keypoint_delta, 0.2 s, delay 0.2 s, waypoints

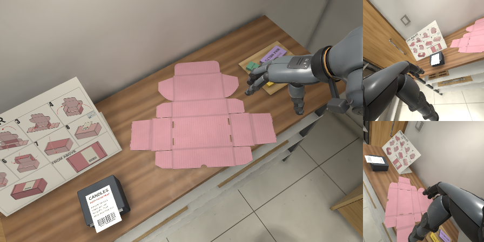R 175 520 332, 0 100 0, -83 0 56, 96, tips 17 -13 122, 29 106 123, 6 107 125, -18 107 121. L -74 551 -112, 0 100 0, 83 0 -56, 96, tips 17 13 122, 29 -106 123, 6 -107 125, -18 -107 121. Base. Camera 858, -7 88 48, 100 7 0

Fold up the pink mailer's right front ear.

R502502504500500500500500500 L500502507500500498500500498 B583492386
